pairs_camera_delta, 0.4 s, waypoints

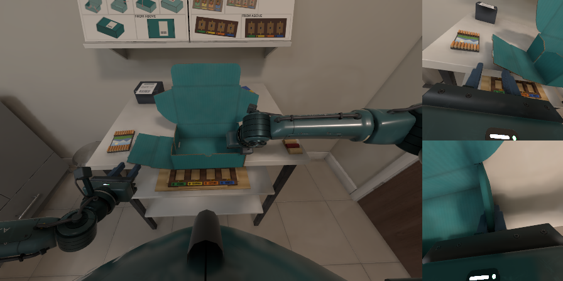R 101 17 560, -1 21 98, 100 -4 2, 9. L -262 85 500, 3 -46 89, 100 2 -3, 42. Base. Head -1 44. Camera 430, 0 -72 -70

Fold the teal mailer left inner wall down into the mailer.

R: position x=+0 y=+1 z=+1 rotation rx=+0.3 ry=+0.3 rz=-0.4 grip=-9 | L: position x=+2 y=-43 z=-28 rotation rx=-7.1 ry=+14.5 rz=+9.1 grip=+20 | base forward=+0 left=+0 turn_left=+0.0
